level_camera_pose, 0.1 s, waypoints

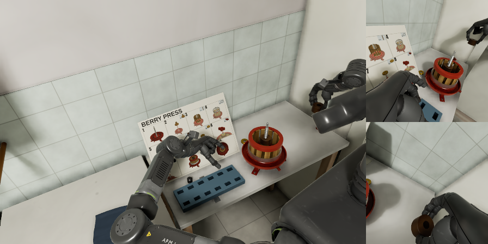R 487 638 833, 0 100 0, -22 0 98, 37, tips 15 19 124, 24 71 125, 6 72 125, -10 43 56, -22 42 51. L 67 710 665, 72 67 -19, -26 0 -97, 59, tips 15 3 124, 15 -97 126, 7 -44 74, -10 -40 66, -21 -39 60. Base. Camera 883, -7 62 78, 99 10 0
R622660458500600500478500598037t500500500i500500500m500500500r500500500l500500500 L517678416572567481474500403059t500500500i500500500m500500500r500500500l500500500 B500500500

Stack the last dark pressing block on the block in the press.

R603656454500600500477500597023t501514497i499493498m500493498l501499501 L517678416572567481475500403059l499499499
